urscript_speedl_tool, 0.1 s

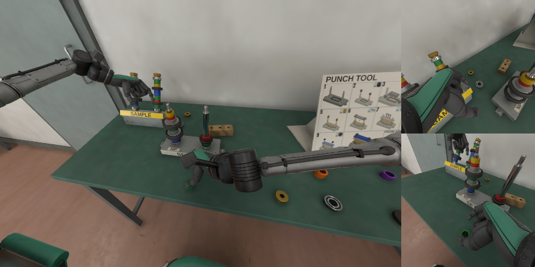R -53 378 223, -50 86 -8, -16 0 99, 29, tips 16 17 124, 15 77 125, 6 44 74, -10 41 66, -21 39 59. L -248 273 508, 42 87 -28, -55 0 -83, 46, tips 15 -5 124, 15 -88 126, 6 -44 74, -10 -40 66, -22 -39 60. Base. Head 13 33. Camera 444, -3 67 74, 100 4 0

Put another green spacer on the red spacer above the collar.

speedl(in_tool([-0.031, -0.012, 0.048, 0.00, 0.00, 0.00]), a=5) # right
rq_move(178) # right
set_thumb([0.000, 0.000, 0.000]) # right
set_index([0.000, 0.000, 0.000]) # right
set_middle([0.000, 0.000, 0.000]) # right
set_ring([0.000, 0.000, 0.000]) # right
set_little([0.000, 0.000, 0.000]) # right
speedl(in_tool([0.000, 0.000, 0.000, 0.00, 0.00, 0.00]), a=5) # left
rq_move(132) # left
set_thumb([0.000, 0.000, 0.000]) # left
set_index([0.000, 0.000, 0.000]) # left
set_middle([0.000, 0.000, 0.000]) # left
set_ring([0.000, 0.000, 0.000]) # left
set_little([0.000, 0.000, 0.000]) # left
set_base([0.000, 0.000, 0.00])
set_head([0.00, 0.00])
